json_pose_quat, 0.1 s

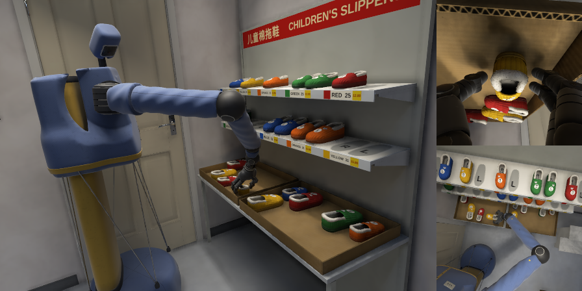R 724 -132 44, -6 49 -87, -99 -12 0, 83, tips 0 -54 177, 15 52 178, -15 52 178. Base. Camera 171 -1548 729, 27 93 -26, 95 -31 -9
{"arm": {"position": [0.724, -0.132, 0.044], "rotation": [0.168, -0.725, 0.640, 0.192], "gripper": 0.083, "thumb": [0.000, -0.054, 0.177], "index": [0.015, 0.052, 0.178], "middle": [-0.015, 0.052, 0.178]}, "base": [0.000, 0.000, 0.000]}

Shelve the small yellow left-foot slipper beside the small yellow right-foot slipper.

{"arm": {"position": [0.724, -0.130, 0.046], "rotation": [0.160, -0.728, 0.640, 0.185], "gripper": 0.084, "index": [0.015, 0.053, 0.178], "middle": [-0.015, 0.053, 0.178]}}
